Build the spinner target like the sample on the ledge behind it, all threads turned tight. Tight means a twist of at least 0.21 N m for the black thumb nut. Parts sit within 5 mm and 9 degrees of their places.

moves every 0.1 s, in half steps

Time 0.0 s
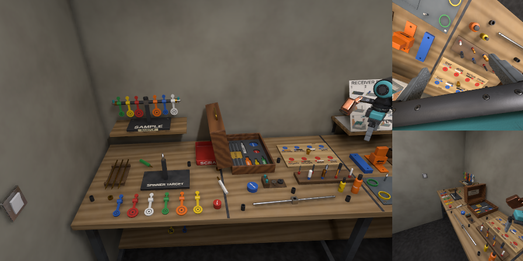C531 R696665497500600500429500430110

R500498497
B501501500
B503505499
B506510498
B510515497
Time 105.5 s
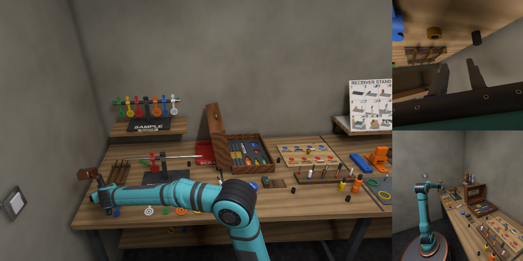C531 R369721477449553567422503438033

R437512481487480498500
R458508486490486498500
R476504492493490498500
R489500497
R499498499500498500500
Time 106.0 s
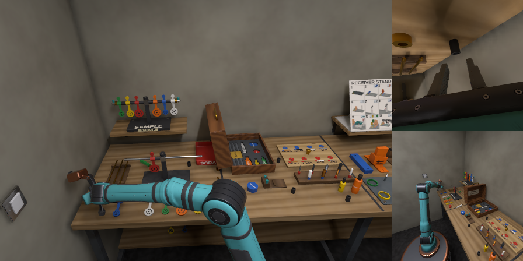C531 R358724474443559557429500430033

hold
hold
hold
R500504503
R497512505
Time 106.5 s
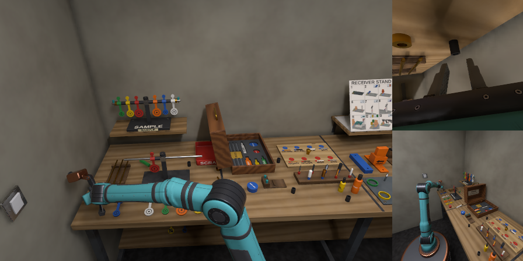C531 R358724475443559557429500430033

R492526512
R489536515
R486542518
R486540515
R491528511
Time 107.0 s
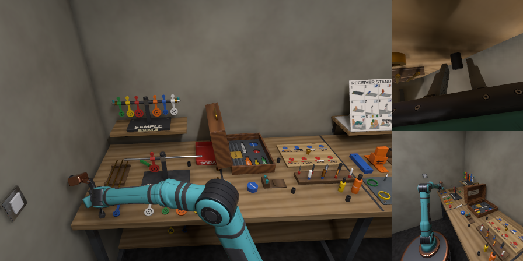C531 R355732478443559557429500430033

R495516507
R500506503
hold
hold
R501496499500500500466
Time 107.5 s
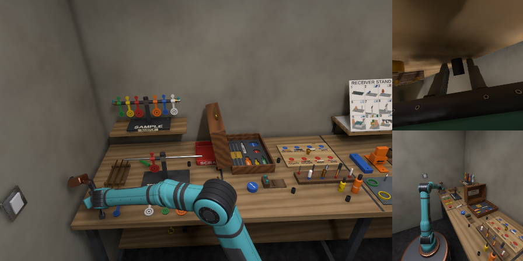C531 R355735479443559558429500430033

hold
hold
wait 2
R504492499
R506488497
R509478492
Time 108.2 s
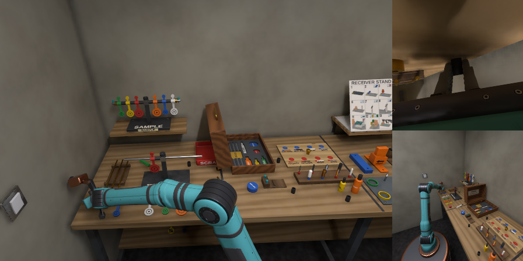C531 R355734479443559557429500430019

R512470489
R518462490500500497500
R524456494500500494500
R531452499501500489500
R539450505504500483500
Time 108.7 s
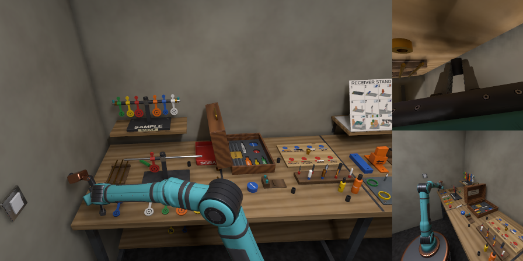C531 R359727477445561558429503430019

R547452514504502475500
R555454523505502469500
R563456532503502462500
R566458538505502458500
R566460540505502455500
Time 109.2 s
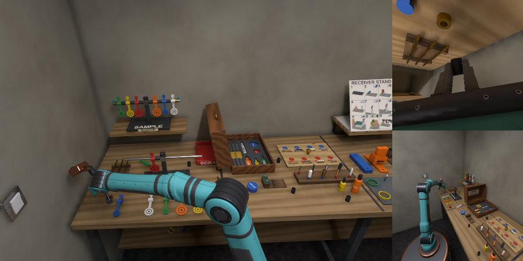C531 R371717482462571560432522431019

R560460543505504455500
R553460541505502455500
R546460542505502455500
R539460543505502455500
R530462546502502455500
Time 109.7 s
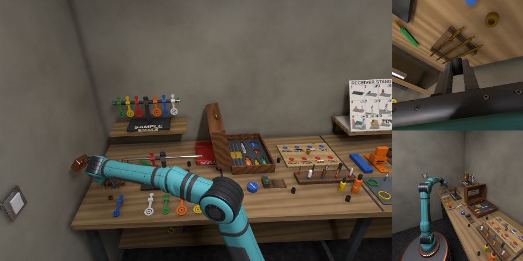C531 R381709491486577563442545432019

R524462545502502455500
R522462545501500453500
R519460545501500453500
R519460545500502455500
R517462543501502456500
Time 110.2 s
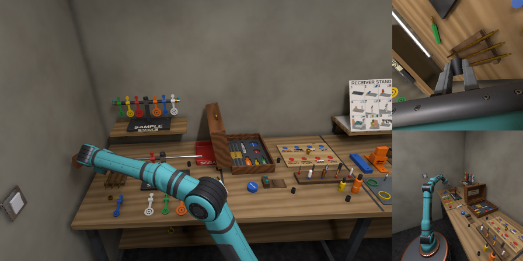C531 R386701502517576563464564432019

R519464539501502456500
R519472534502502455500
R517480528502502455500
R513492518501502456500
R511498509501504459500
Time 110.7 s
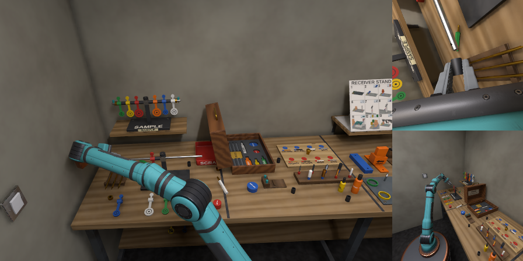C531 R390696509543565562487573433019

R510506502500504465500
R509510498500504473500
R506510495501502480500
R504506496501502489500
R503502497
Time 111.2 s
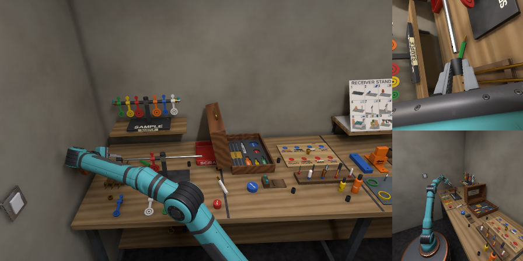C531 R391698509557555561501574433019

R503500497500500497500
hold
hold
R503496500
hold
R508496500
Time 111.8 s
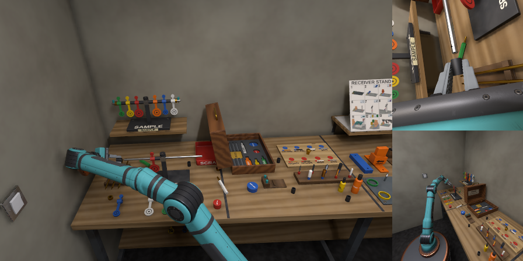C531 R391698509557554561502574433019

R513498499500502500500
R523498501
R530498500
R541496501
R547496501500500500500
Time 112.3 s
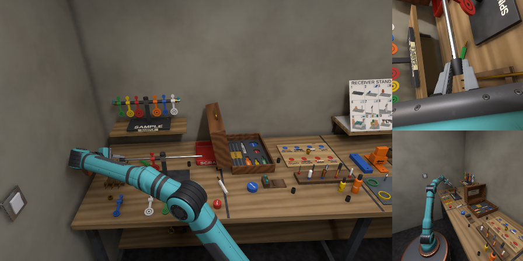C531 R396698509558554561501574433019

R551496503
R544498501
R535498500
R523498501
R511496501
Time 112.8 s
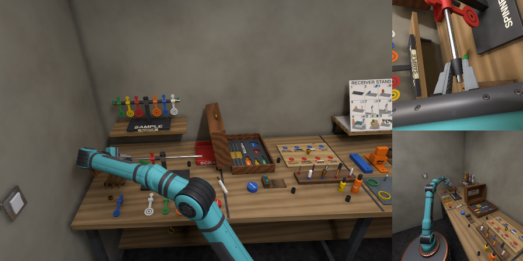C531 R404698510558554561501574433019

R506496500
hold
hold
R503498500500500500514
hold
hold
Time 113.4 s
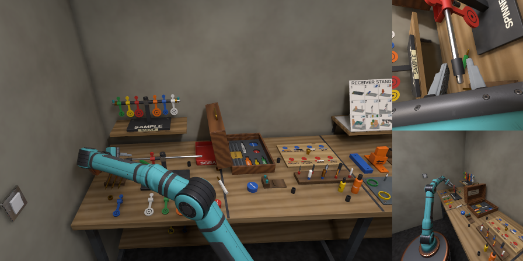C531 R404698510558554561501574433033

hold
R503492495
R501488489
R498480480
R497474470500502500500
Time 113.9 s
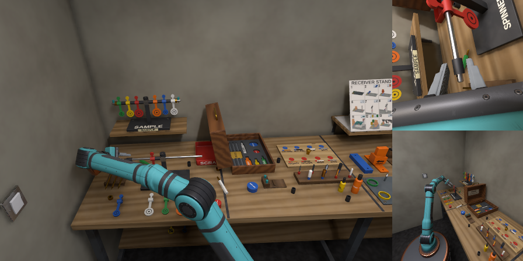C531 R404697508558554561502574433033

R505470461500504503500
R515470451498508507500
R531476448498514513500
R547486444495518518500
R564500448494524524500
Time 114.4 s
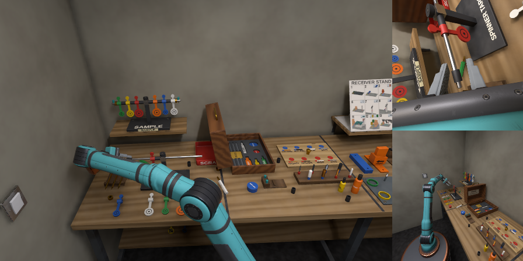C531 R409692497559560555489573432033

R580514452494528527500
R590524457494532529500
R594530458493534531500
R596530460491534532500
R596528460491534532500
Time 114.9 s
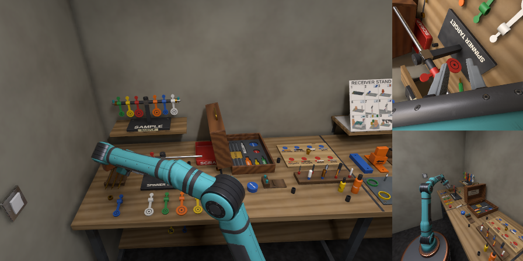C531 R429698487555575537457563436033

R596528460494536532500
R596528460494536532500
R596528460494536532500
R596526460493534531500
R596526460493534531500
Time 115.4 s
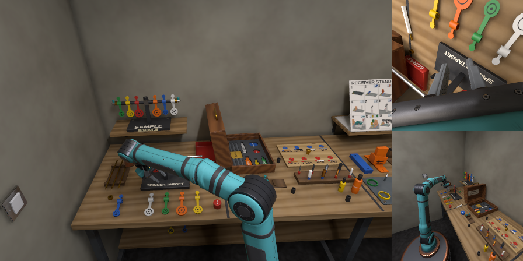C531 R450705478542588520427546450033

R594526461493534531500
R595526463494534532500
R594524464494534532500
R593526465494534532500
R591530467493534531500
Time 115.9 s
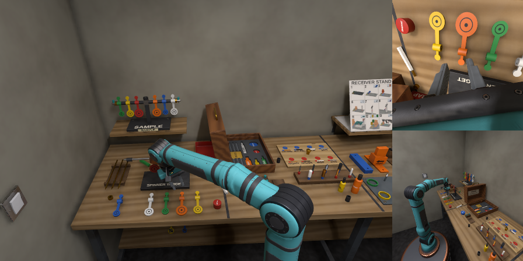C531 R471712469523597507407524471033

R589534474494534529500
R583536482496534528500
R573536488497530524500
R560536495497524521500
R547530498498518515500
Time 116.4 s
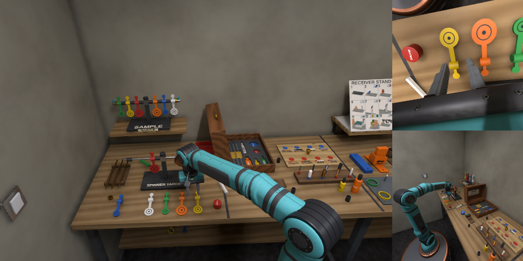C531 R487720466504600500400504493033

R532524503499514511500
R520514501
hold
R504500499
R501498499500500500500
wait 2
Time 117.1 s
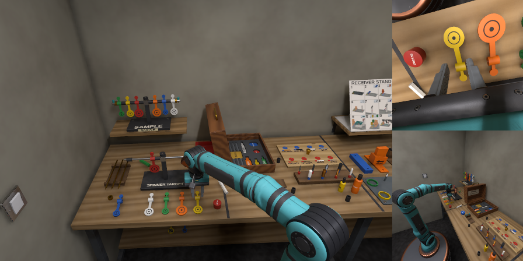C531 R491723466500600500400500498033

hold
hold
R499498499
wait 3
R501508499
R501520499
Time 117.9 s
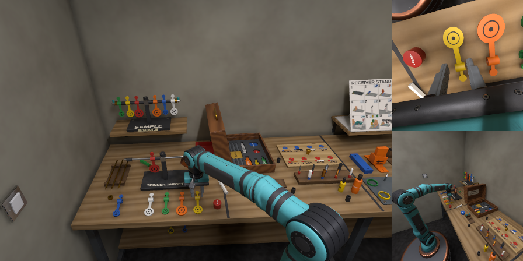C531 R491723466500600500400500498033

R500538497
R500548497
R502552496
R501546499
R501532499
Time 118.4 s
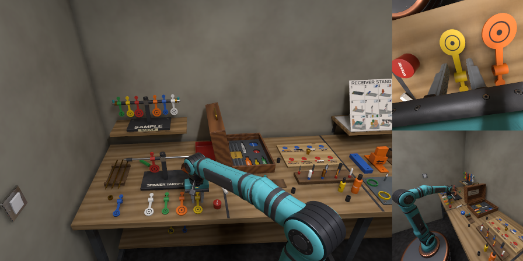C531 R490733466500600500400500498033

R501518499
R500508497
hold
hold
R501498499500500500467
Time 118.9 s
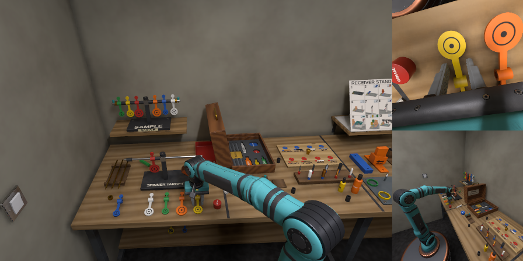C531 R490737466500600500400500498033

hold
hold
hold
R501496499
R501492499
R499484499
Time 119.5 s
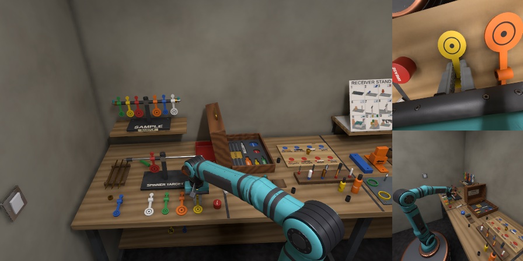C531 R490737466500600500400500498011

R492472500503500500500
R483460502
R469446504507500499500
R454440506510500499500
R436438509516500499500
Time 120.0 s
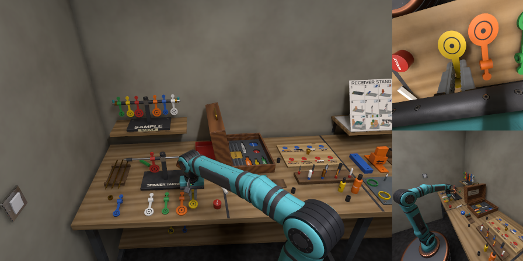C531 R484727467501600505400501498011

R419442514521500500500
R401450519528500502500
R391460522534500502500
R383470525537498502500
R380478527540498502500
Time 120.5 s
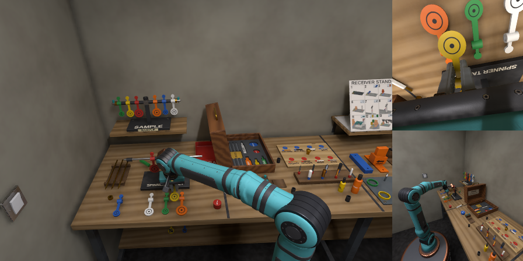C531 R461717473501596528400502498011

R377484530542500502500
R375486529544500504500
R375484529545500505500
R375486529544500504500
R377484530544500504500
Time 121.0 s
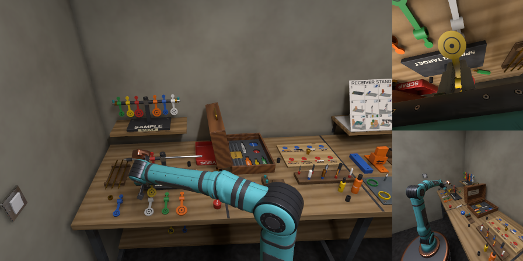C531 R432714480500581558400501499011

R377484530544498504500
R375484529544498504500
R377484527544498504500
R379482530544500504500
R388480534544500504500
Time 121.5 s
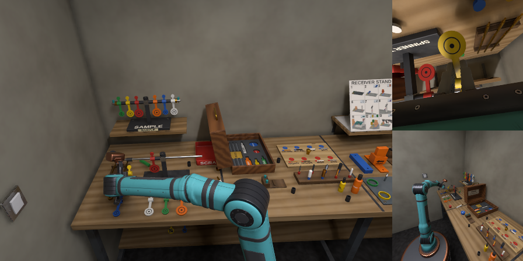C531 R407712486498560580400500498011

R401478543544500504500
R418478552542500502500
R441478563541500501500
R461478567537500502500
R481478566531500502500
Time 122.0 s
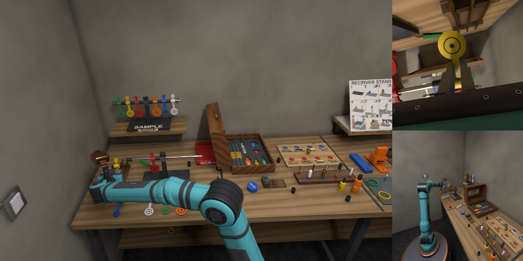C531 R388707500498530595400499498011

R494480559524498500500
R503484545518500500500
R507488534513500499500
R506494519
R504496507
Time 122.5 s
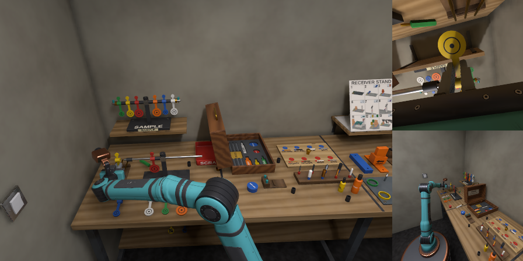C531 R388705509498519598400500498011

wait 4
R504496499
R506494500
hold
R503496500
hold
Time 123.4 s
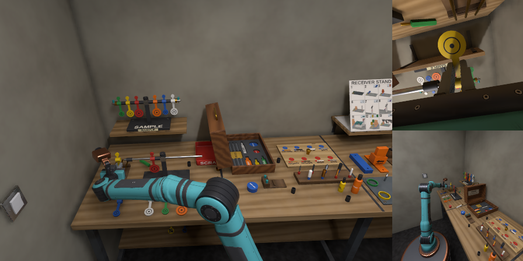C531 R389705509498519598400500498011

hold
R507496499
R513496499
R521496500501500501500
R527498500500500503500
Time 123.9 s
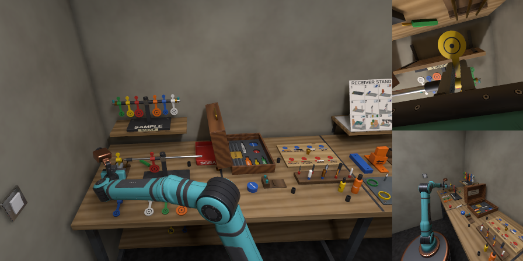C531 R390705509498519598400500498011

R535498500
R544496501
R555496502
R564496502
R571496501
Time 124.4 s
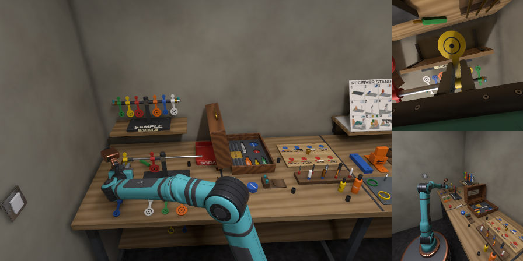C531 R400705509498519598400499498011

R576496501
R576496501
R575498503
R565498501
R554498500
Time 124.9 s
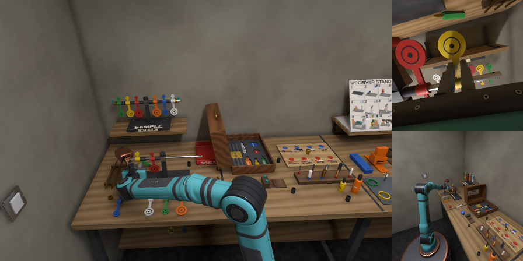C531 R416705509497519598400499498011

R538496501
R524496500
hold
hold
hold
